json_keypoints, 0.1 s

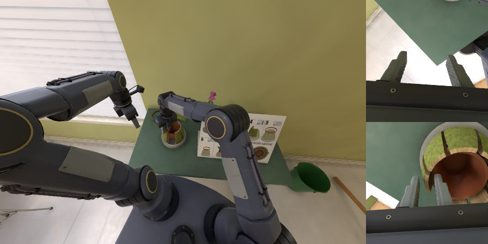R 379 264 133, -13 10 -99, 81 -56 -16, 23. L 299 382 264, 1 -1 -100, -50 -87 0, 63. Base. Camera 42 29 736, 57 21 -80, 35 -94 0
{"right": {"points": [394.5, 252.3, 251.6, 361.1, 276.1, 136.8, 396.2, 251.8, 129.7]}, "left": {"points": [298.1, 383.0, 383.9, 278.3, 346.3, 263.9, 319.7, 418.2, 263.8]}, "base": [0.0, 0.0, 0.000]}

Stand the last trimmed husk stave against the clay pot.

{"right": {"points": [394.9, 252.0, 267.8, 361.5, 275.8, 152.9, 396.6, 251.5, 145.8]}, "left": {"points": [297.9, 383.0, 384.0, 278.1, 346.3, 264.0, 319.5, 418.2, 263.9]}}
